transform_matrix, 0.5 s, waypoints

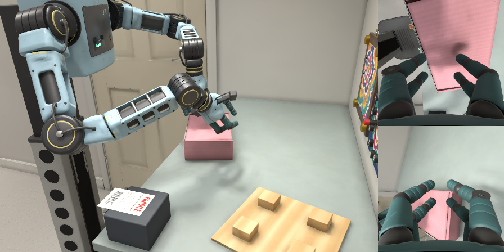R 529 -107 161, 51 60 -62, 14 -77 -63, 19, tips 18 -18 131, 19 17 131, -19 18 131, -19 -17 131. L 413 47 131, 2 -2 -100, 99 -17 2, 48, tips 19 32 131, 19 -32 131, -19 -32 131, -19 32 131. Base. Camera 526 -957 517, -13 91 -40, 99 12 -5
right matrix: 0.850 0.137 0.508 0.529 -0.235 -0.766 0.599 -0.107 0.471 -0.628 -0.619 0.161; gripper: 0.019; thumb: 0.018 -0.018 0.131; index: 0.019 0.017 0.131; middle: -0.019 0.018 0.131; ring: -0.019 -0.017 0.131
left matrix: 0.166 0.986 0.020 0.413 0.986 -0.165 -0.023 0.047 -0.020 0.023 -1.000 0.131; gripper: 0.048; thumb: 0.019 0.032 0.131; index: 0.019 -0.032 0.131; middle: -0.019 -0.032 0.131; ring: -0.019 0.032 0.131
base: 0.000 0.000 0.000

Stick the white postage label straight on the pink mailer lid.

right matrix: 0.546 -0.048 0.837 0.391 -0.715 -0.547 0.435 -0.171 0.437 -0.836 -0.333 0.168; gripper: 0.022; thumb: 0.018 -0.020 0.131; index: 0.019 0.019 0.131; middle: -0.019 0.020 0.131; ring: -0.019 -0.019 0.131
left matrix: 0.448 0.893 0.036 0.430 0.893 -0.445 -0.062 0.076 -0.040 0.060 -0.997 0.142; gripper: 0.047; index: 0.019 -0.031 0.131; middle: -0.019 -0.031 0.131
base: 0.000 -0.001 0.000
